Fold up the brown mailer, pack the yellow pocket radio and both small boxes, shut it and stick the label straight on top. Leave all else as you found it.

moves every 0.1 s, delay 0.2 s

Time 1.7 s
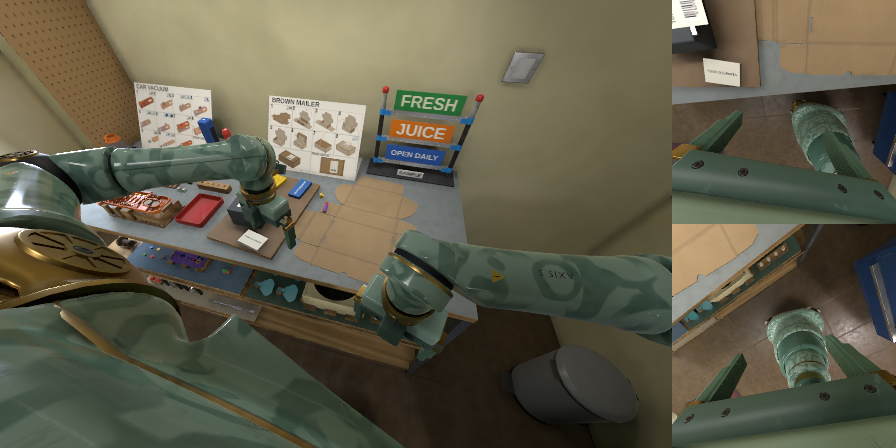C548 R524609285499600500584501445110e593546263 L462611344500600501584500445110e394551317 E533548

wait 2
R498500500499502501500
R494500500498505504500e500501500
R490500501498508506500e500501500
R487499501496511508500e501502499 L500499499
R482498502494514511500e500504499
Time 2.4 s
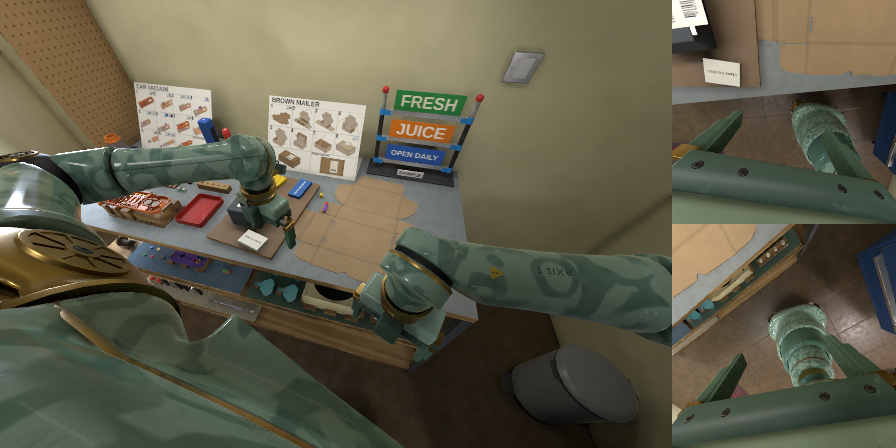C548 R522609285496600499581503441110e593546263 L462611344500600501584500445110e394551317 E533548

R478497503493518513500e500505499
R474495506491522515500e500506499
R471492509489526517500e501506499
R468488512487530520500e501507498
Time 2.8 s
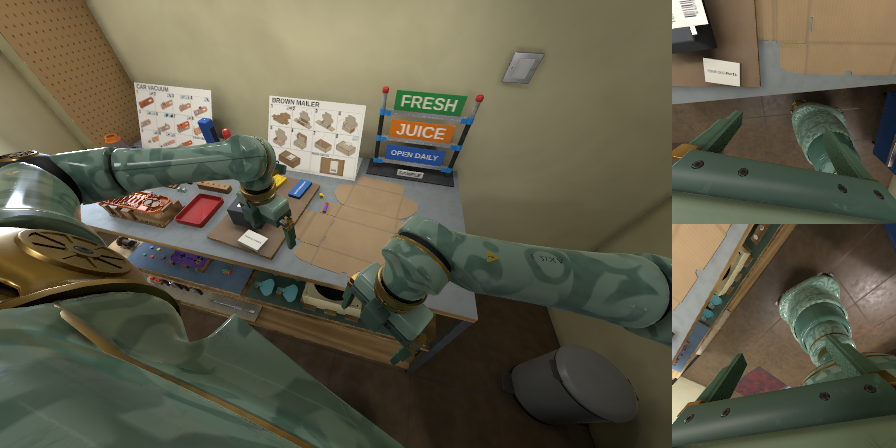C548 R515608286481598493567508426110e593548263 L462611344500600501584500445110e394551317 E533548

R467482517484533522500e502508497
R467477524480536524500e501509497
R468472532477539526500e500510498
R472466541474542528500e501511497
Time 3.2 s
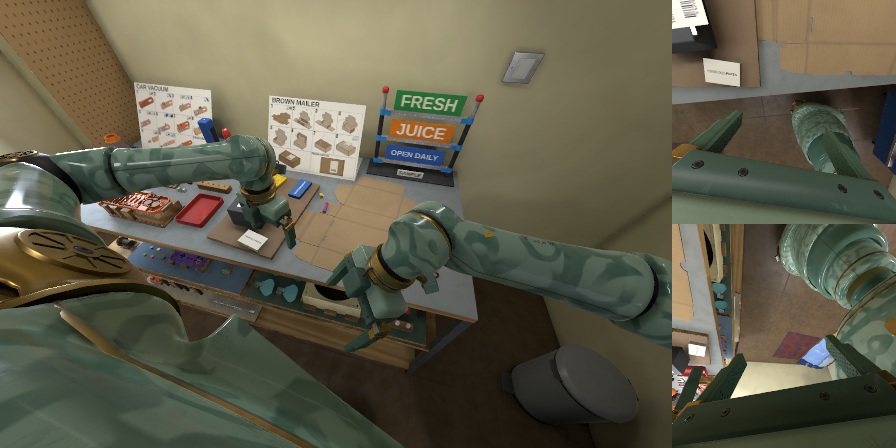C548 R500601293446583490519501402110e592550263 L462611344500600501584500445110e394551317 E533548

R480462551470545531500e501511497
R491459561466547534500e501511496
R504459570463548536500e500513496
R519462577462548539500e500513496
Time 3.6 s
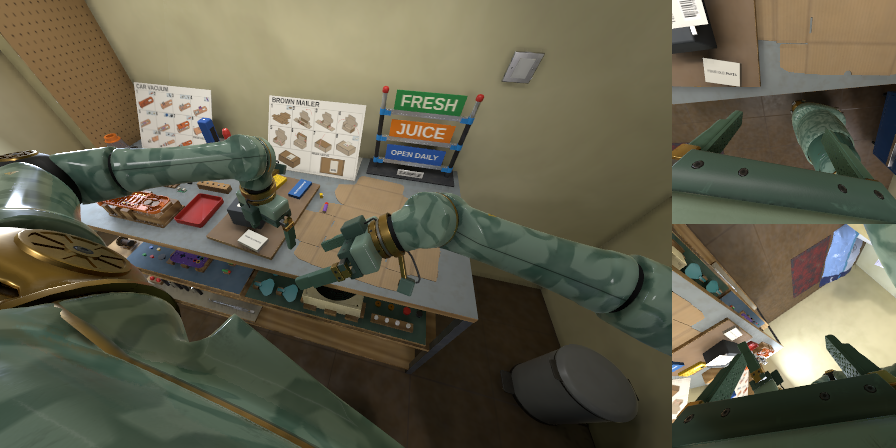C548 R489586313414550507467455417110e592554263 L462611344500600501584500445110e394551317 E533548

R533467580461547543500e499513496
R544472577461546546500
R547478568462543549500
R543485555465539551500
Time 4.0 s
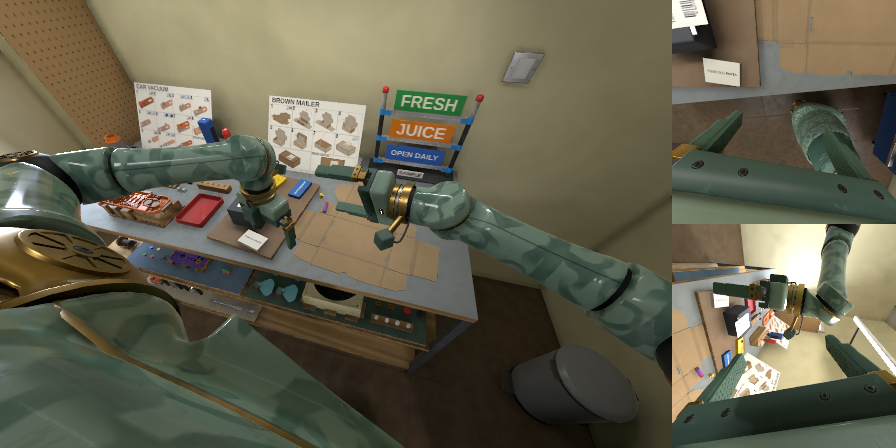C548 R499571346415513551477404487110e591559262 L462611344500600501584500445110e394551317 E533548

R538493543468536551500e486516502
R536503533470533550500e485515503
R535513524472532549500e484513503
R535523517473533548500e483512503
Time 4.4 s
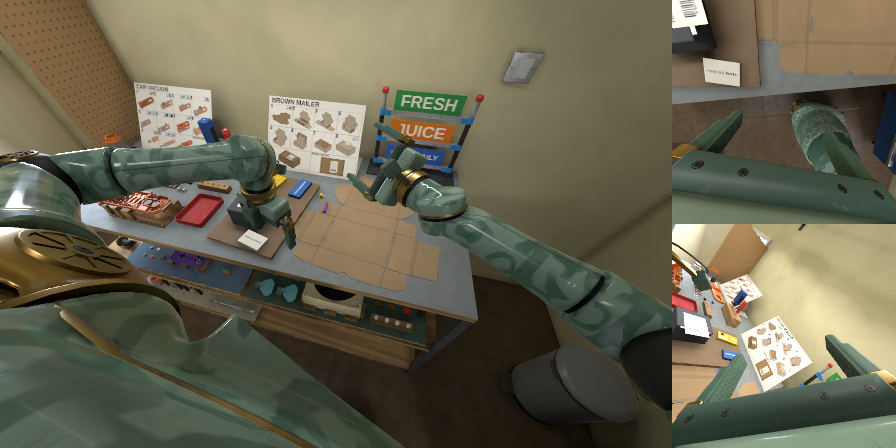C548 R517566369452499588555422530110e587564262 L462611344500600501584500445110e394551317 E533548

R533530508475532544500e483511503
R532534502476532538500e484507503
R533534497476531530500e486502505
R532532491477529522500e488498506
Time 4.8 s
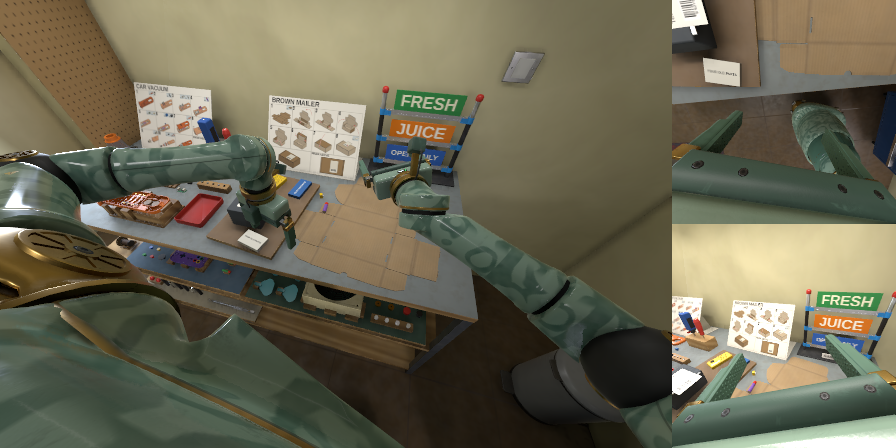C548 R532577375492518598599489510110e581569263 L462611344500600501584500445110e394551317 E533548

R530529487477526515500e489495506
R526524483477522511500e490492507
R520521480477518509500e492491507
R515517478478515507500e492490507
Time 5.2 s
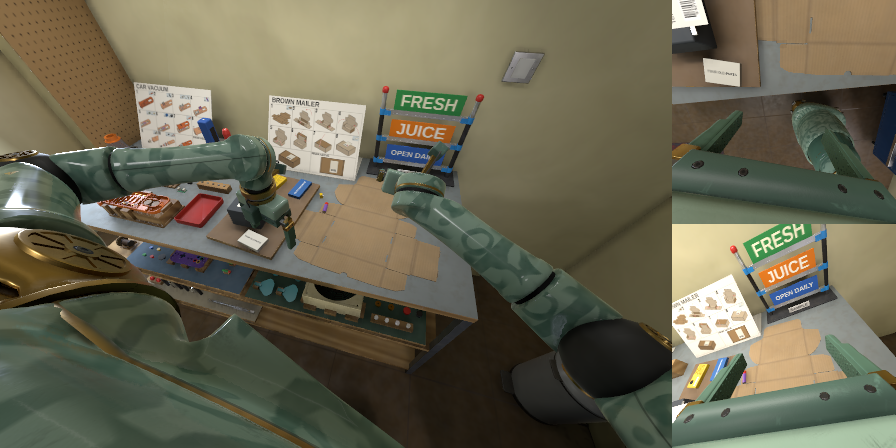C548 R545589372517548586595515472110e576569265 L462611344500600501584500445110e394551317 E533548

R511514477479512505500e492491506
R506510477481509504500e493492505
R504507479484508503500e494493505
R502504481486506503500e495493504
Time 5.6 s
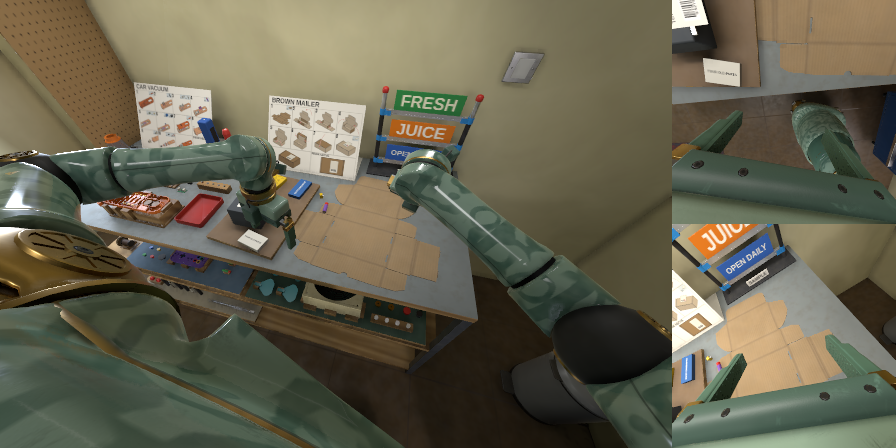C548 R552598362528577558583511446110e573565267 L462611344500600501584500445110e394551317 E533548

R500503484488504503500
R499501487490502502500
R500501490493502501500
R500500494496501501500
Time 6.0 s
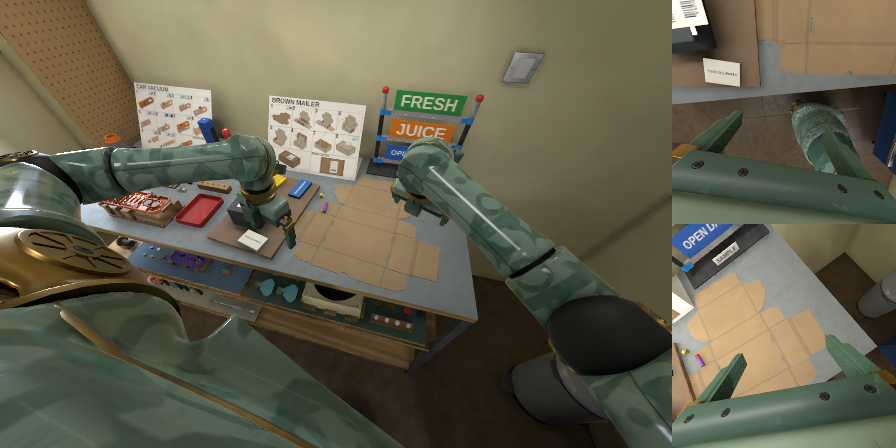C548 R553600354528587540578503438110e571563269 L462611344500600501584500445110e394551317 E533548

R500500497497500500500
hold
hold
hold
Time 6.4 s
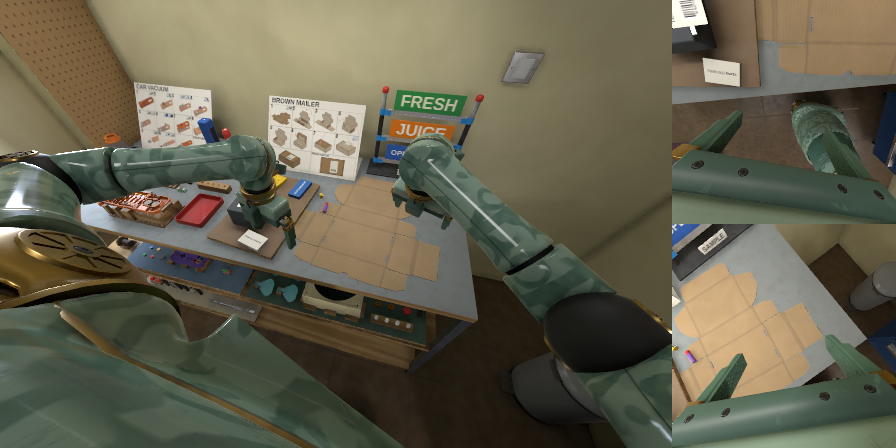C548 R553601352528590534578500437110e570563269 L462611344500600501584500445110e394551317 E533548

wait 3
R500499499
hold
R500499499
hold
hold
B501499503
B505496511
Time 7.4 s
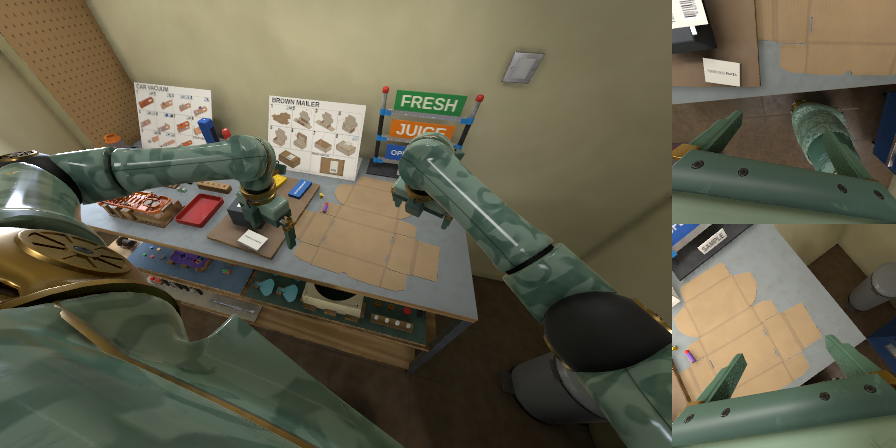C548 R553600352528590534578500437110e570562270 L462611344500600501584500445110e394551317 E533548

B511492523
B516488536
B521485546
B524483552
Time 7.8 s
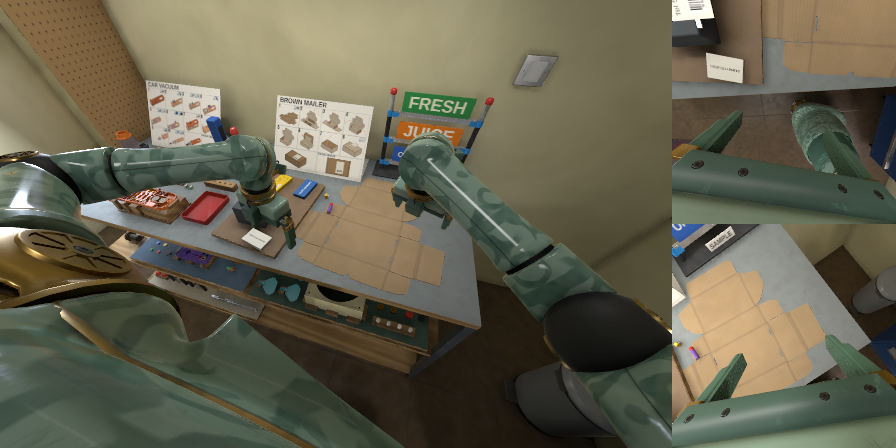C548 R553600352528590534578500437110e569562268 L462611344500600501584500445110e395551318 E533548

B525482555
B525482554
B523483550
B519486542
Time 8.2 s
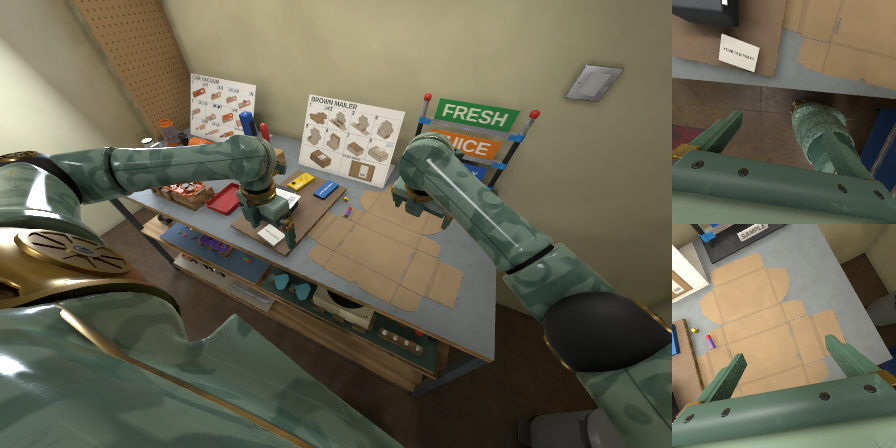C548 R553600352528590534578500437110e569562267 L462611344500600501584500445110e395551319 E533548

B514489532
B508493518
R499499499
hold
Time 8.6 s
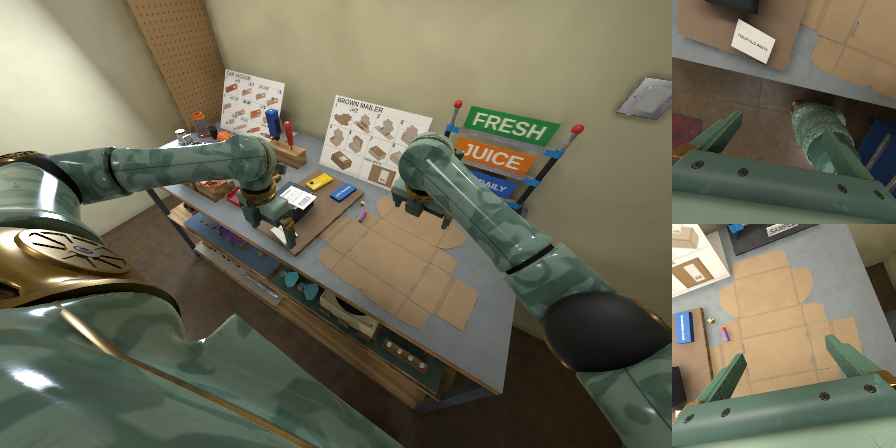C548 R553600352528590534578500437110e569562269 L462611344500600501584500445110e394551317 E533548

hold
hold
hold
R500501499 L500501499
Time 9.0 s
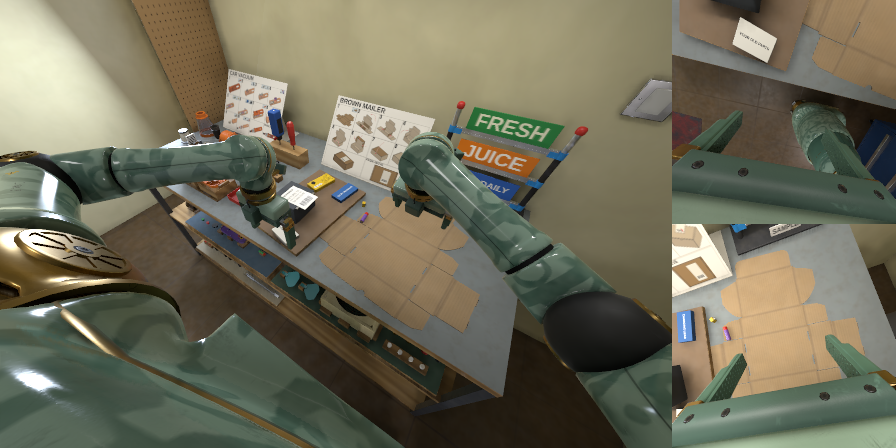C548 R553600352528590534578500437110e570562270 L462611344500600501584500445110e394551317 E533548

R500507500e495515500 L500507499e500504501
R500516500e491531500 L500515500e500510503
R500524500e490540499 L500522501e500514503
R500526500500500500500e488540499 L500526501e501516503
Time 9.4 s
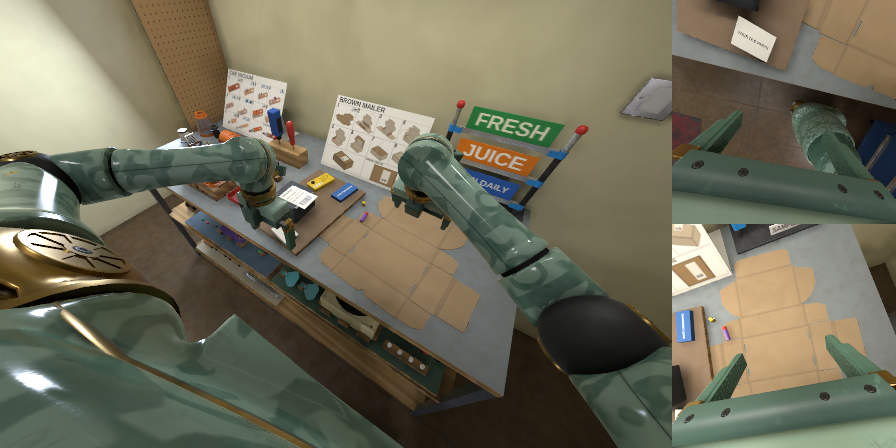C547 R552601352528590534578500437110e569563269 L462612343500600501584500445110e394550317 E533548

R499522500e489536500 L500522499e500515503
R499520499e489535500 L500519499e500515503
R500520499e486535499 L500519500500500500500e500515503
R500518500e481535499 L500519500e500514503
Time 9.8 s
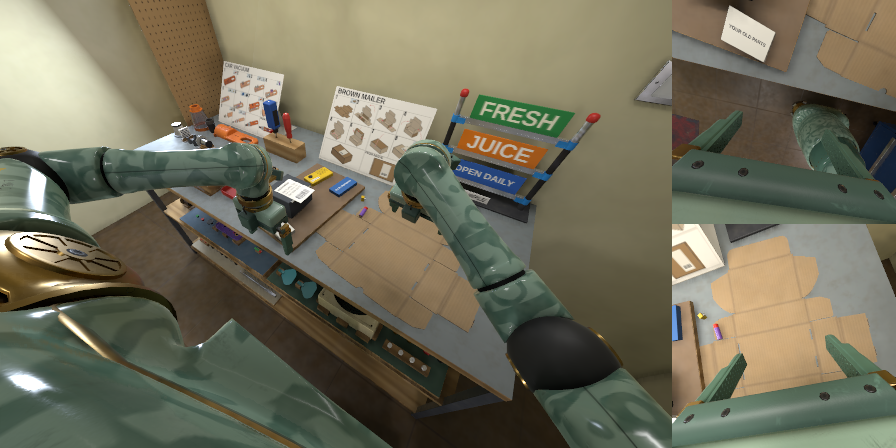C548 R551602350527590533578500437110e562572266 L460613341500600501584500445110e393549316 E533548

R499511500e479532500 L499513499e499510502
Re486519501
R500499499 L500499499
hold
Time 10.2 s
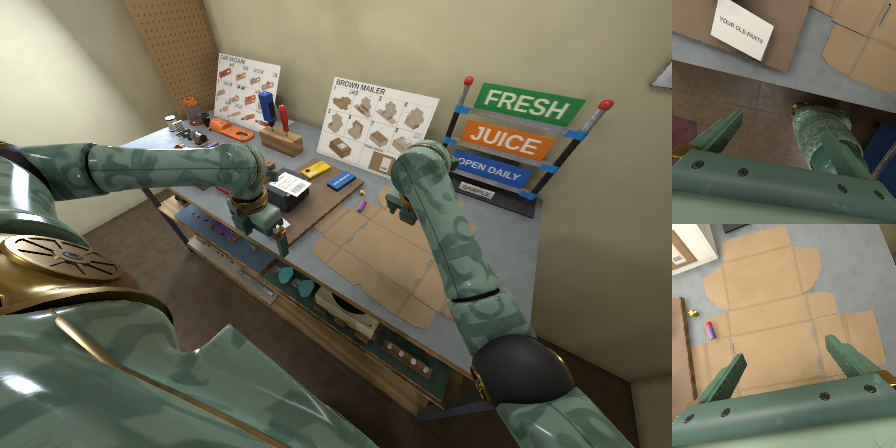C548 R549601346527590533578500437110e553577263 L458611338500600501584500445110e390545314 E533548

hold
hold
hold
Re511497501
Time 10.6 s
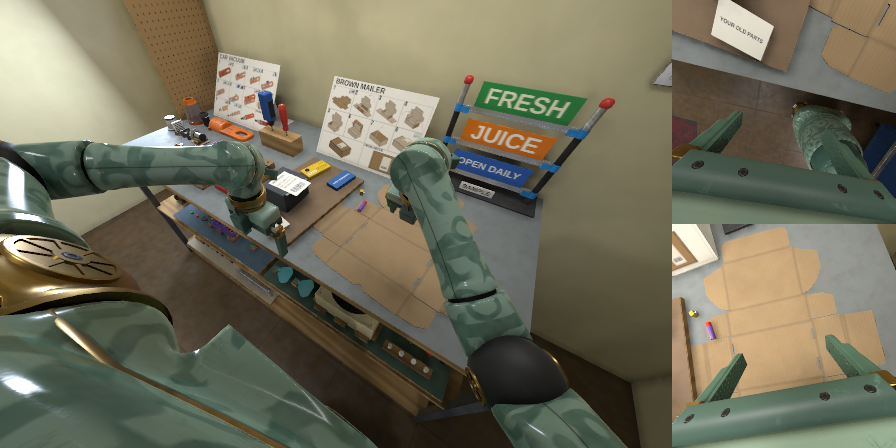C548 R549600346528590534578500437110e552578263 L458611338500600501584500445110e390545314 E533548

Re522492503
Re526488504
Re525485505
Re525482505
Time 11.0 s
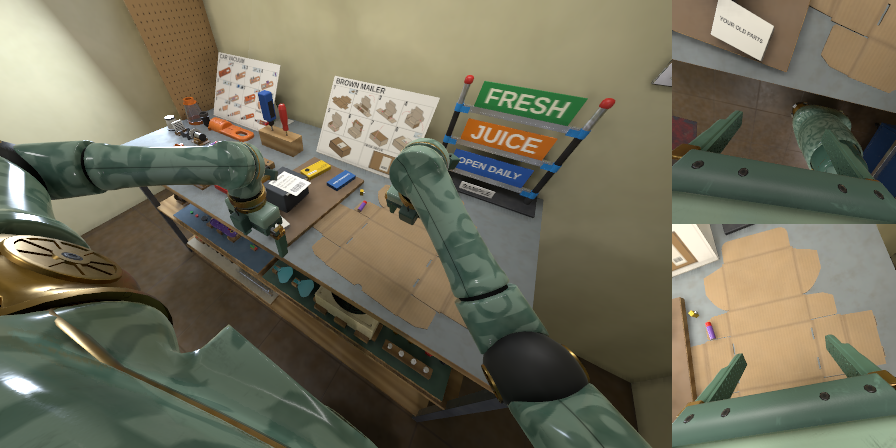C548 R549600346528590534578499437110e556576264 L458611338500600501584500445110e390545314 E533548

R501500499e522481504
Re514488502
hold
hold
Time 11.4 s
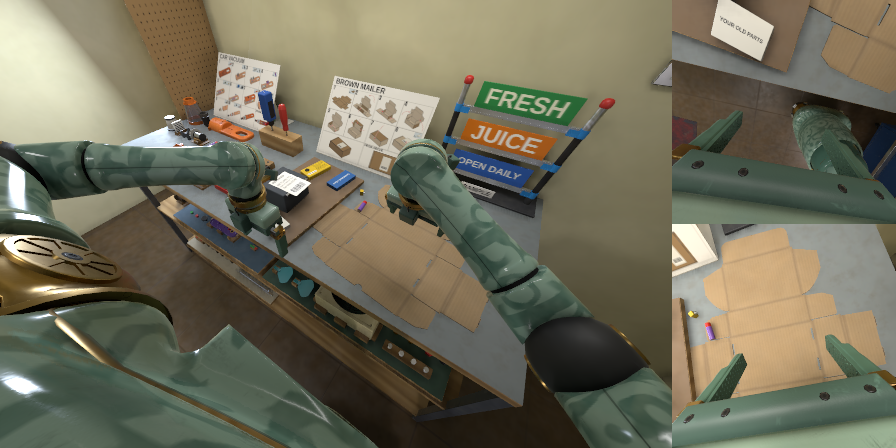C548 R549600346528590534578499437110e566570266 L458611338500600501584500445110e390545314 E533548

hold
R500502500 L501492500500500500460
R500504500 L502486502501500500460
R500506500 L508487508502500499460
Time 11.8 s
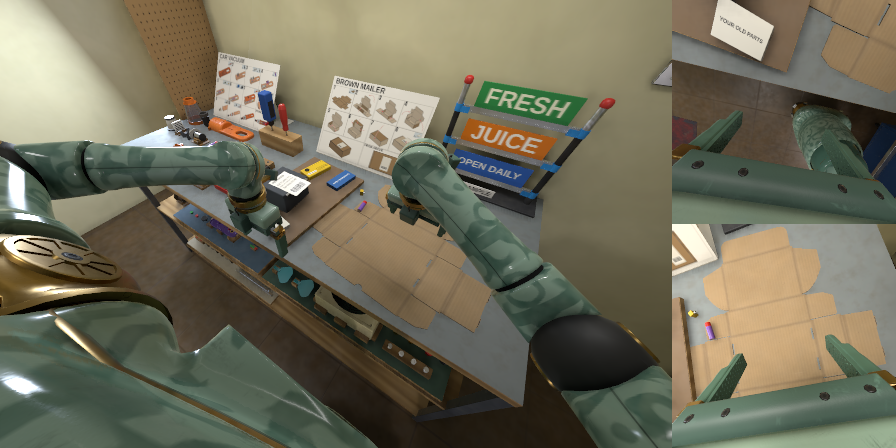C548 R549600346528590534578500437110e568568266 L458611338500600501584500445107e390545314 E533548

R501507500 L516491514502499498460
R501509500 L524495521503498498475
R500512500501500500500 L531497528505498497500
R500515500 L539499536507498496500
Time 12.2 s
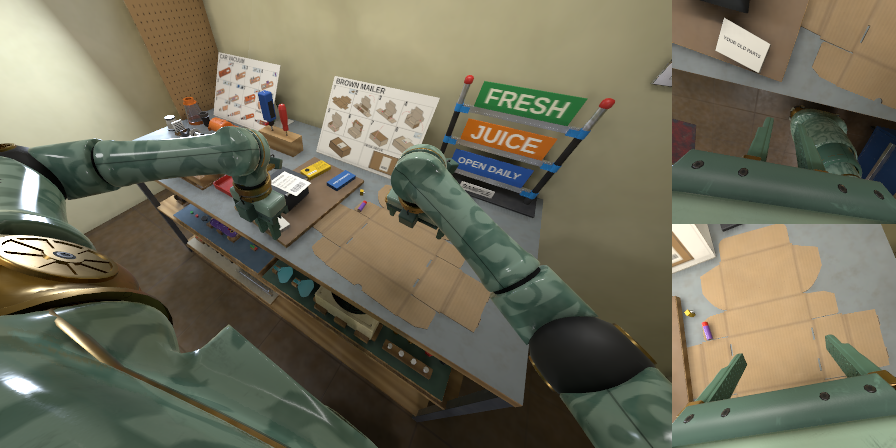C548 R549602347528590534578500437110e568569266 L462606341502600503584500446030e392548316 E533548

R500516500 L545500542508498495500
R501517500 L549500545509498495500
R500516499 L549500544509497496500
R500515499 L549500544509497495500
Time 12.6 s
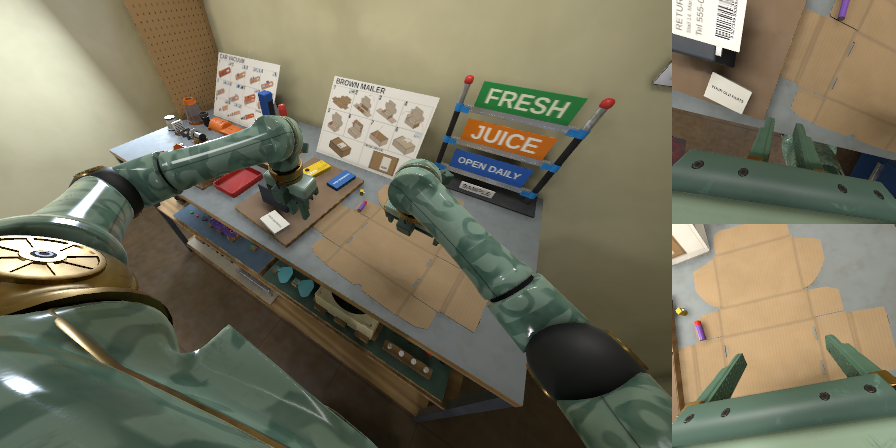C548 R549610347528590534578500437110e567571265 L481605359508599513586500449027e407562324 E533548

R500514499 L549500545509497495500e553518510
R500513500 L549500546510498495500
R500511500 L548500544510498495500
R500509499 L542501539509497496500
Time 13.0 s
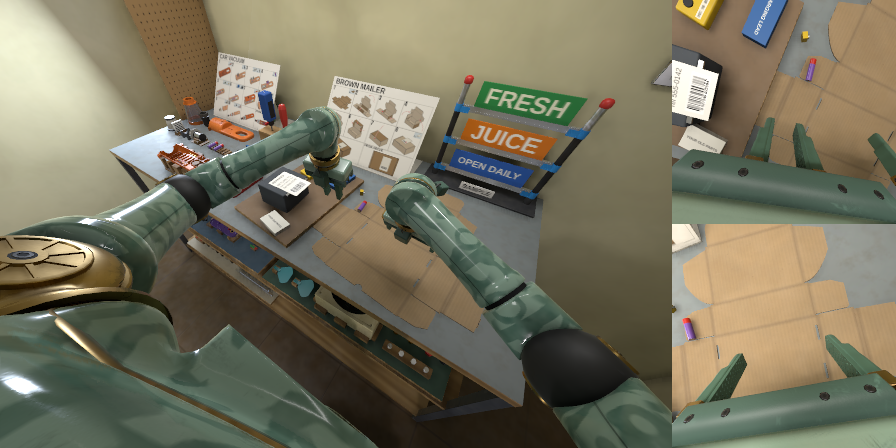C548 R549616347528590534578500437110e567574264 L500605376513597523588500452027e430571331 E533548

R499507499 L535502532508498496500
R499505499 L526505524506499497500
R500504499 L519508518505499498500
R500504500 L511513511
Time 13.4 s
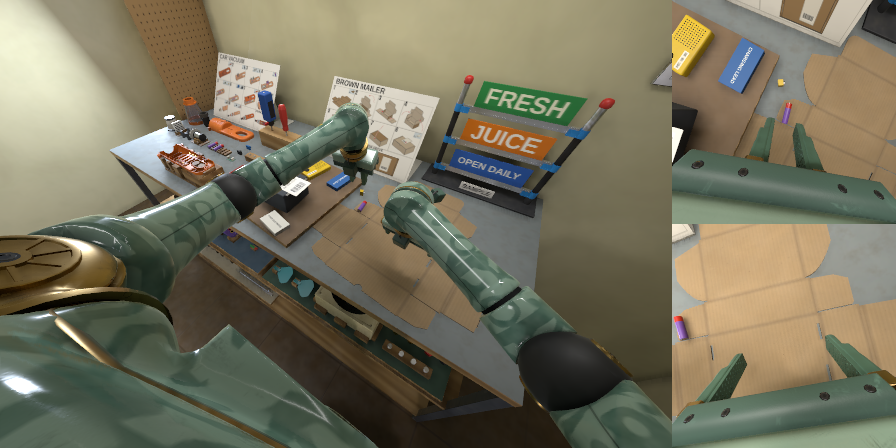C548 R549621347528590534578500437110e566575263 L520606394518592534589500455027e451572333 E533548

R500504500 L505520506
R499504499 L501525503502499499500
R499506499 L500527500
R500507499 L499526499
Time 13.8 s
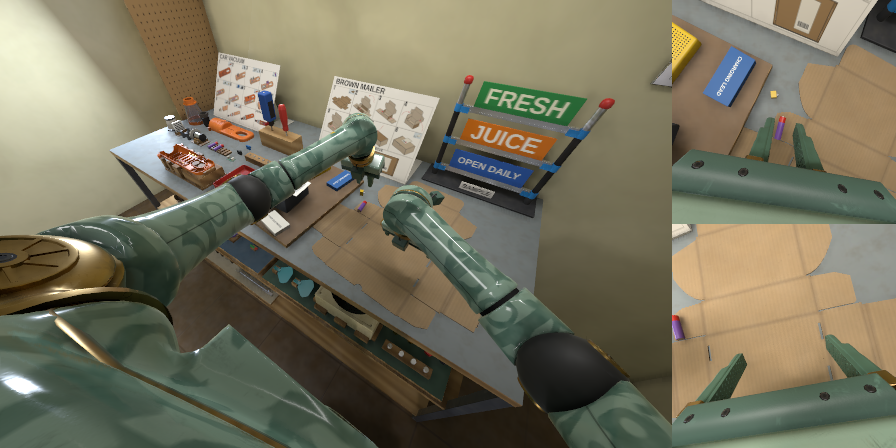C548 R549623347528590534578500437110e566576263 L524613398518591537590500456027e458572332 E533548

R500506500 L499522499
L499513500
hold
hold
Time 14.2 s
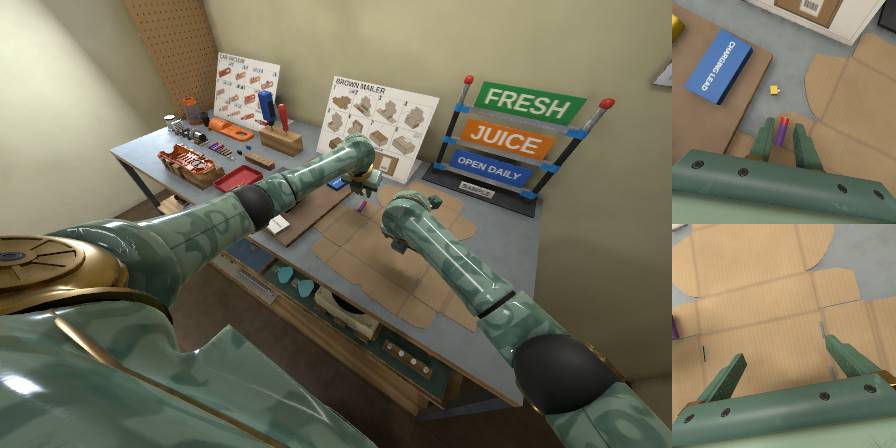C548 R549626347528590534578500437110e565576262 L524624398518591538590500456027e459576330 E533548

L500499499
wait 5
R497510496500501500500 L499510496500502500500
R494520493500502500500 L498520493500504500500
R495521495 L498521494500504500500
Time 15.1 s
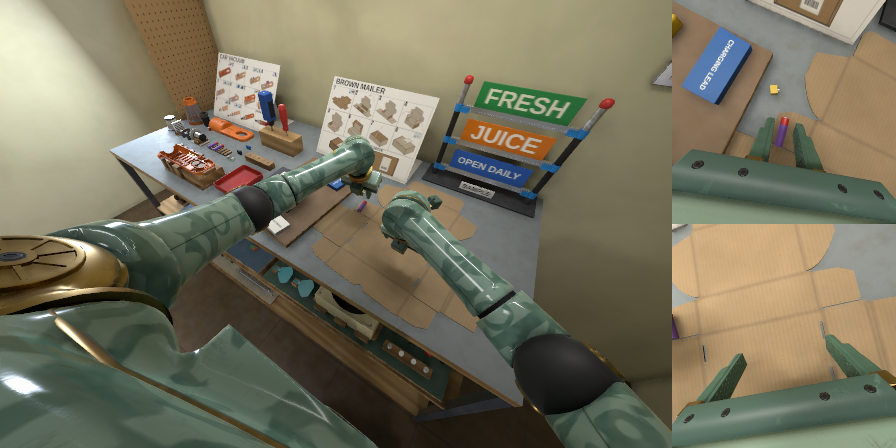C548 R549626347528590534578500437110e565576262 L524624398519591538590500456027e459576330 E533548

R497517497 L499517497
R499513498 L500514498500501500500
R500510498 L500510499
R500506499 L500506499
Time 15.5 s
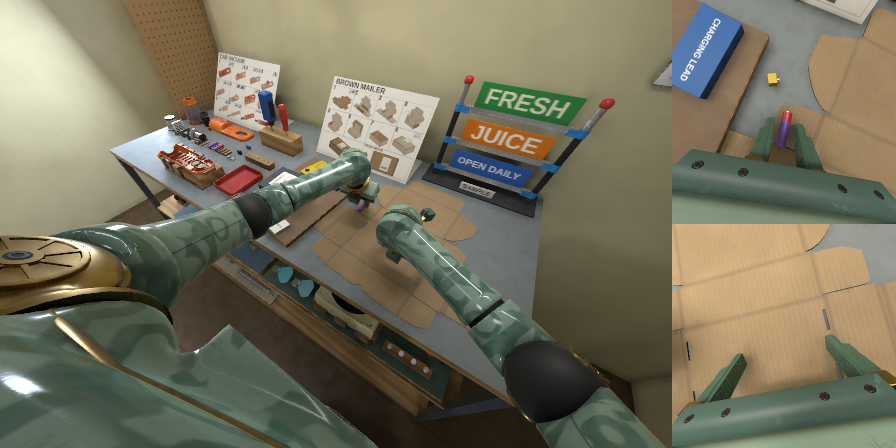C548 R547633345528590534576500435110e563579261 L524632396520591537588500452027e458579328 E533548

hold
hold
R500506499 L500500500500500500497
L500499500
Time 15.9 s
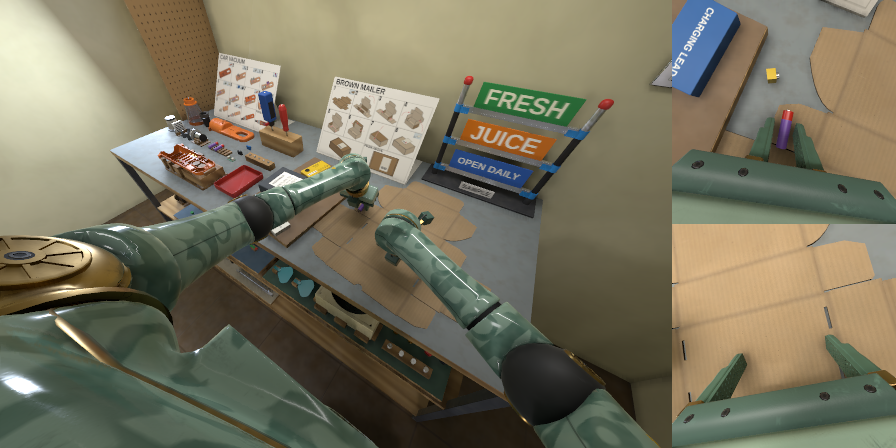C547 R547636345528589535576501435110e562580261 L524636397521590537588500452027e458580328 E533548

L500498500500500500497
hold
L500500501500500500497
L500500501
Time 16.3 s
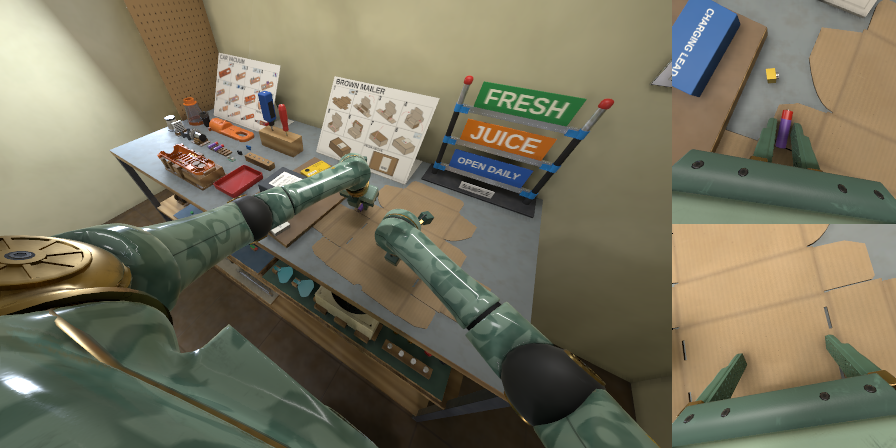C547 R547636345528589535576501435110e562580261 L524635396520590537588500452021e458580328 E533548

L500500500499500500497
hold
L500500500500500500497
L500498501
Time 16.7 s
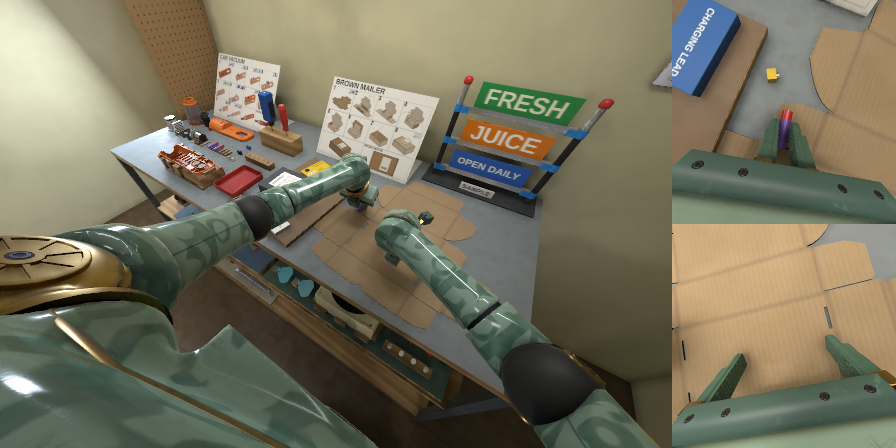C547 R547636345528589535576501435110e562580261 L524635396520591537588500452015e458580328 E533548

L500489501500500500497
L500481500
L500486500
hold
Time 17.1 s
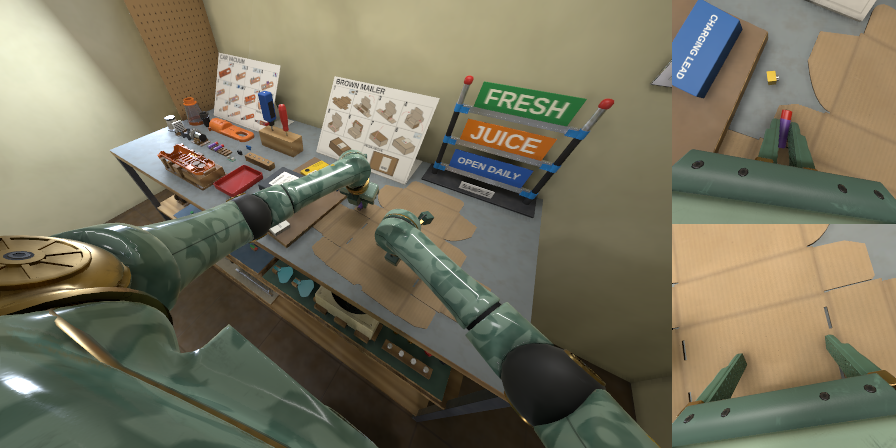C548 R547636345528589535576501435110e562580261 L524632396520591537588500452014e458580328 E533548

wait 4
L500500501
hold
hold
R504506495e507502498
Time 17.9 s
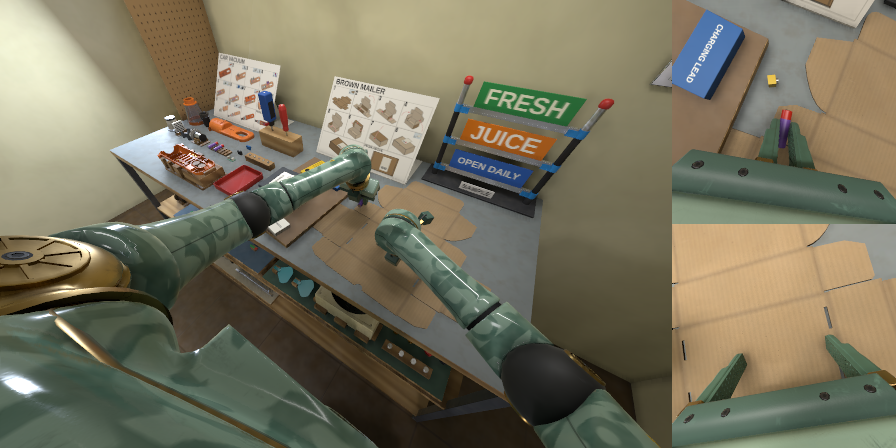C547 R547636345528589535576501435110e562580261 L524630397520591537588500452014e457579329 E533548

R508506491e513505495
R512507488e514507492
R513507487e514507491 L501499500
R513507487 L501500500
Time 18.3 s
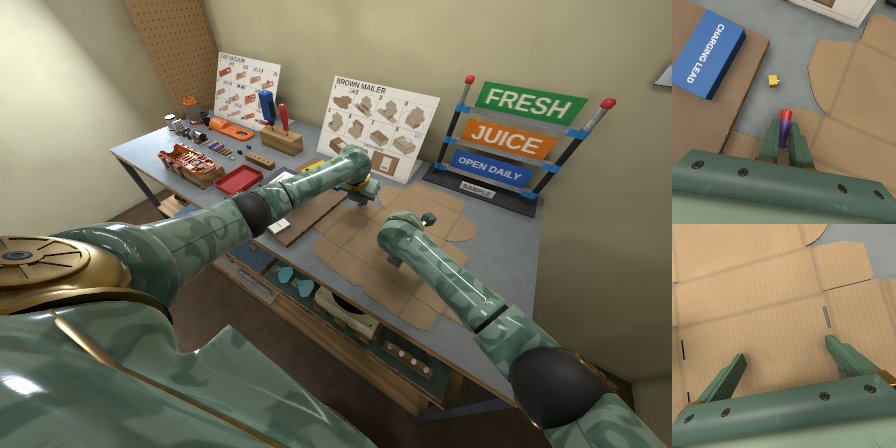C548 R548635344528589535577501436109e565580260 L524630396520591537588500452014e457579329 E533548

R513507488
R510507492
hold
hold
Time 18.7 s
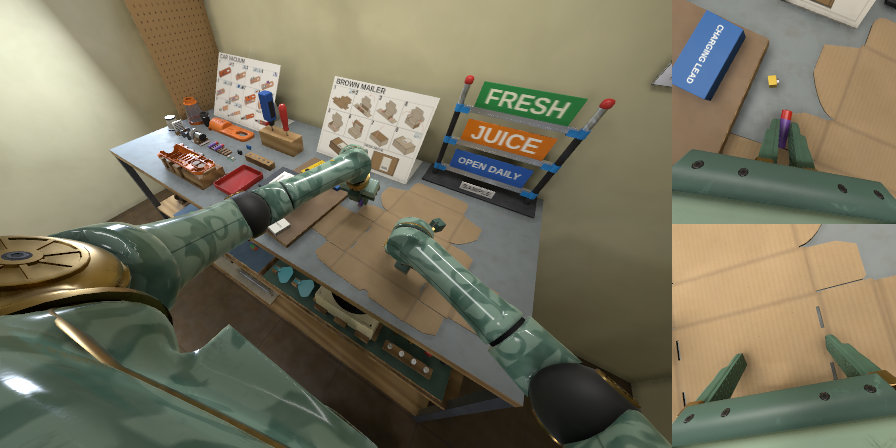C548 R552635339528589535577501436110e571583257 L524630397520591537588500452014e457579329 E533548

R509507492
R513507486
R516507481
R518507479
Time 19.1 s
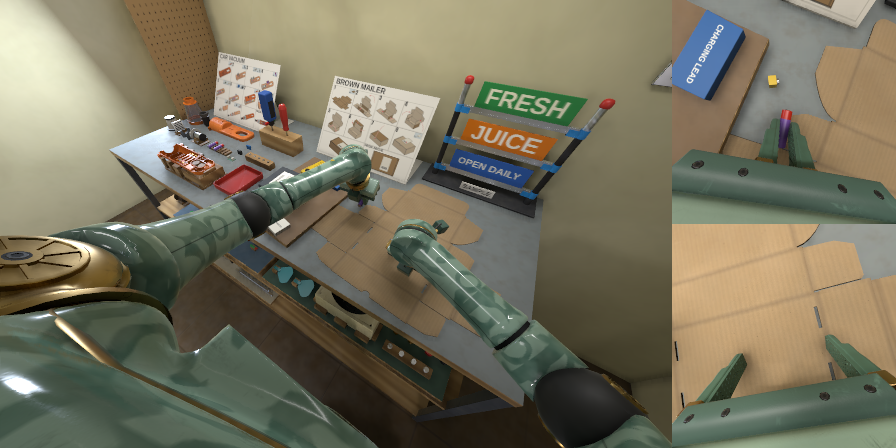C548 R554635337528589535577501436110e573584255 L524630396521591537588500452014e458579329 E533548

R519508478
R519508478
R517508481
R514508484
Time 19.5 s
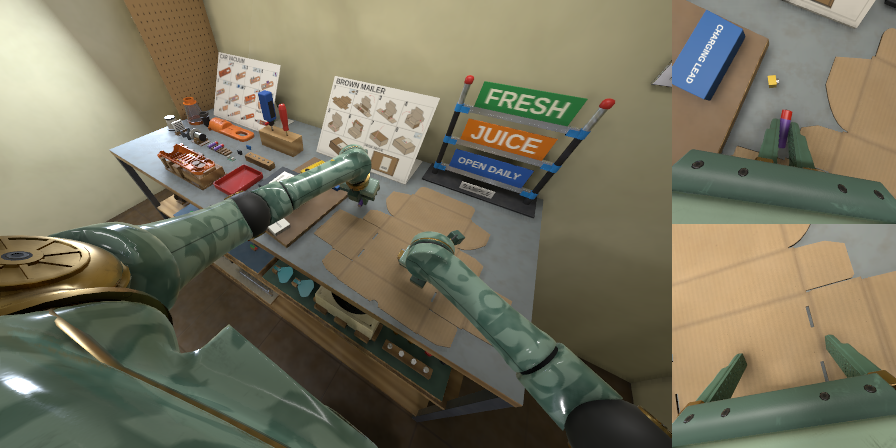C548 R560635330528589535577501436109e580587249 L524630396521591537588500452014e457579329 E533548

R510508489
hold
hold
R503507497498501500500
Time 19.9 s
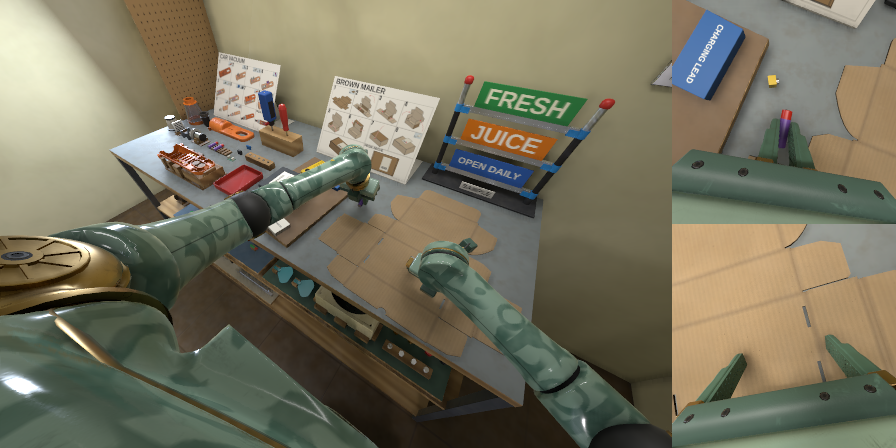C548 R564635325528589535577501436110e585589244 L524630397520591537588500452014e457579329 E533548

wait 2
R503502497e503498501 L500502500
R504496497 L501504500
R504490498 L501504500
R503486500 L500503499
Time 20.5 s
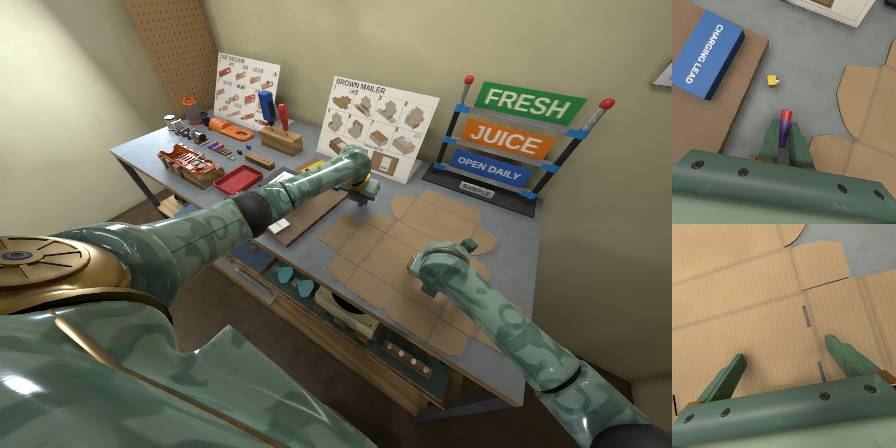C548 R564635325528590534577501436110e586589244 L524630397520591537588500452014e457579329 E533548

R507487499499500501500 L499504499
R514491499498500501500 L499504500
R522493499498500502500 L500504500
R528495499497499502500 L500504499
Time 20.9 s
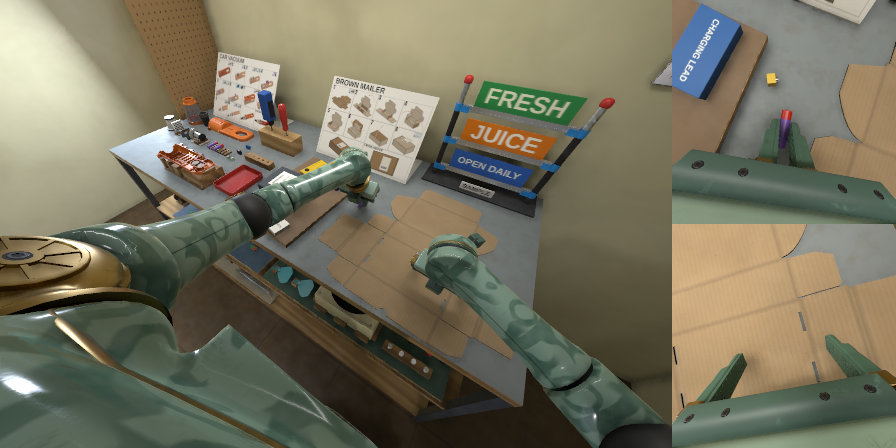C548 R566630324528590533577500436110e587587244 L524632396520591537588500452014e458579328 E533548

R537495499496499503500 L500504499
R544496498495499504500 L500505499
R548495498495499504500 L500504499
R547495498495499504500 L500503499
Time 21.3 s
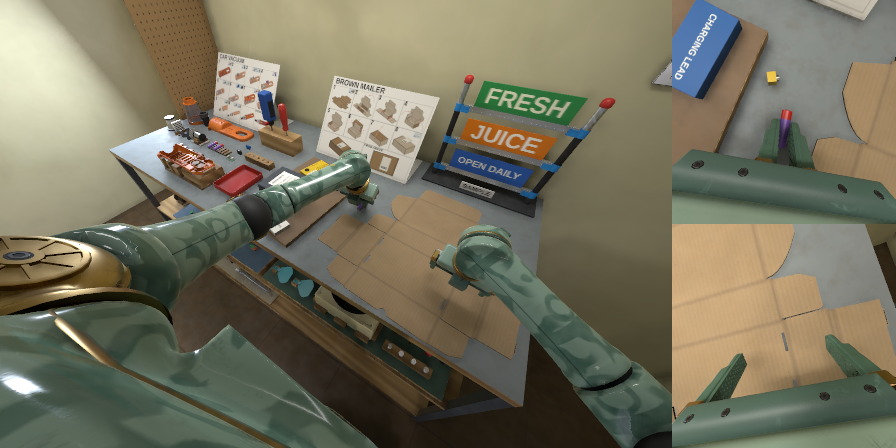C548 R579628324525592529577500436110e594584242 L524634396520591537588500452014e458580328 E533548

R541495498496499503500 L500503500
R533496498497499502500
R518497499 L499501500
hold
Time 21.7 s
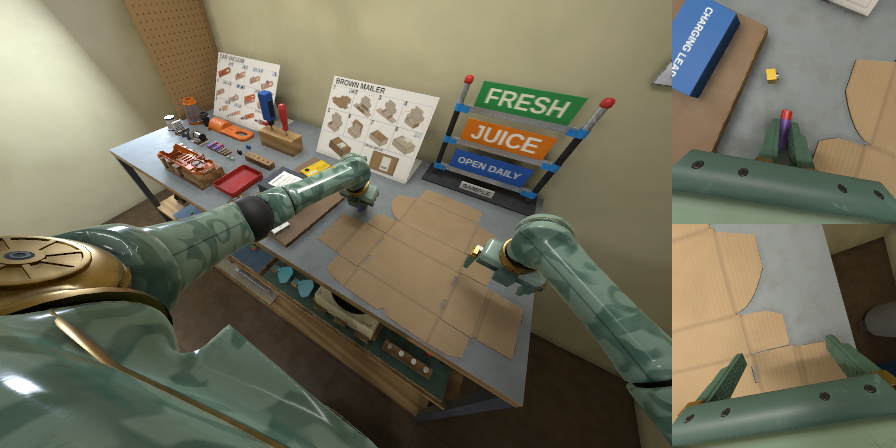C548 R598626323518596523578500438110e600579239 L524636396520591537588500452014e458580328 E533548

R500500500500500500500
R500500500
hold
hold
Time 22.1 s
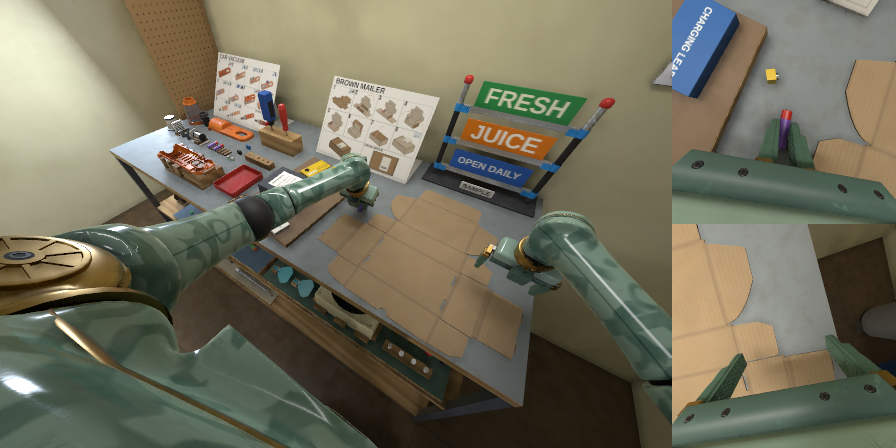C548 R603625323517596522579500438110e602578239 L524636397521591537588500452014e458580328 E533548

hold
hold
R499500500
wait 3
R500500500500500500460 L499501499500500500511
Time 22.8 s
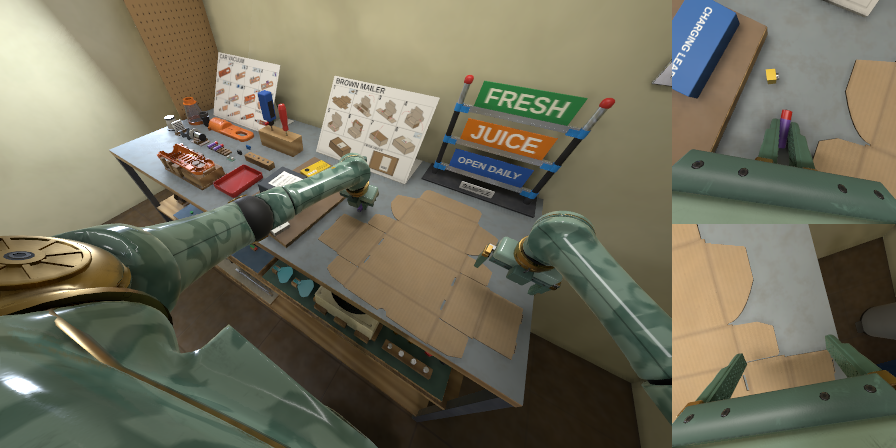C548 R603625323517596522579500438110e602578239 L524636397521591537588500452014e458580328 E533548

R500500500500500500460
R500499500500500500460
R500499500500500500460
R499499500500500500460
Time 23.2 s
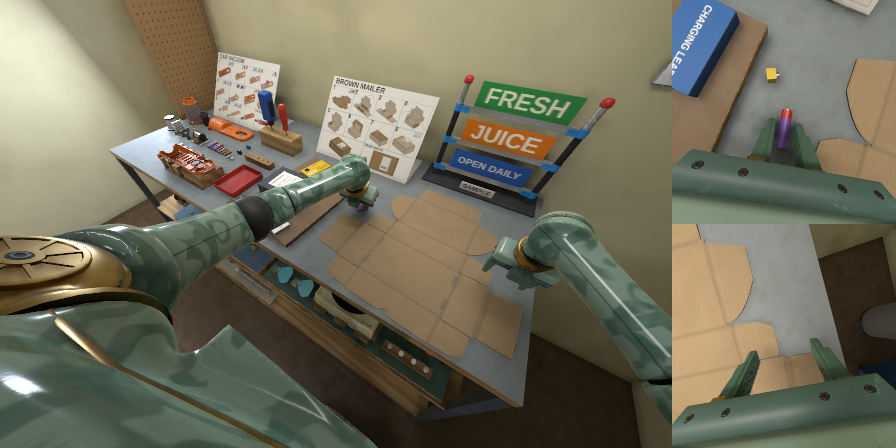C548 R603626323517596522579500438070e601578239 L524636396521591537588500452024e458580327 E533548

R499500499500500500469
L500500500
hold
R500499500
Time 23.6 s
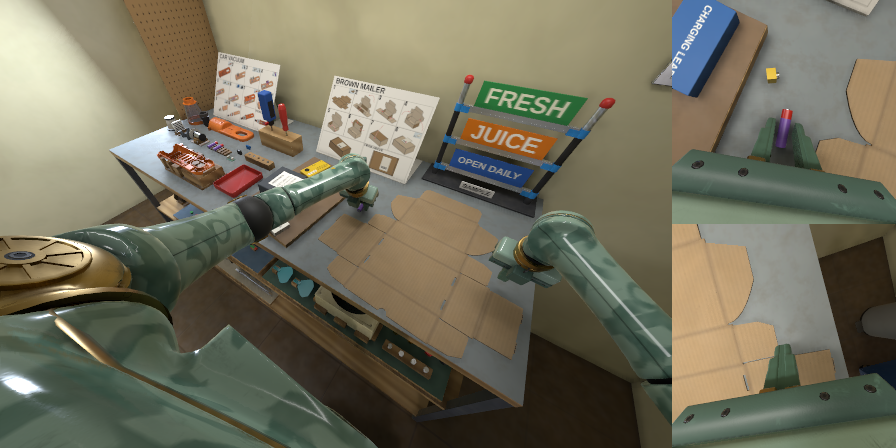C548 R603626323517596522579500438000e601578240 L524636396521591537588500452024e458580328 E533548

hold
R500500500 L500496500
R500502500 L500490500
R500503500 L500485500
R499503499 L500483499
R499502499 L501485497499501500500
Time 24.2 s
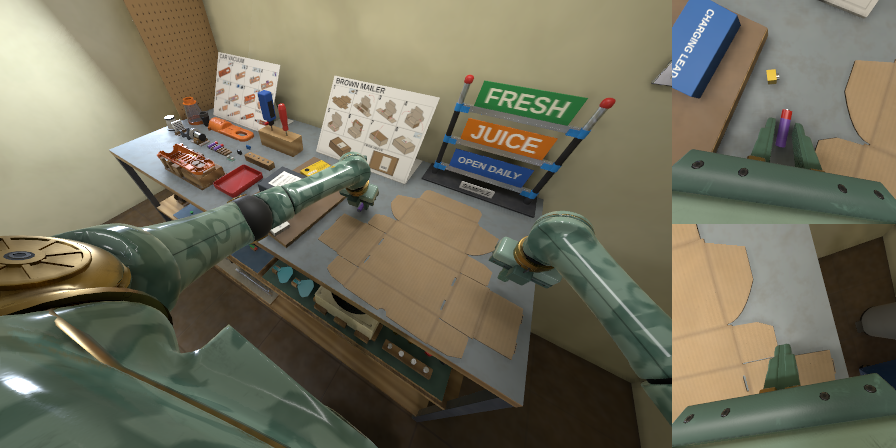C548 R603626323517596522579500438000e601578240 L524635396520591537588500452025e458580328 E533548

R500501499 L501489493498503501500
R500502500 L501494488497505503500e498496502
R500502500 L502499482495506504500e500497502
R500502500 L503501479493507504500
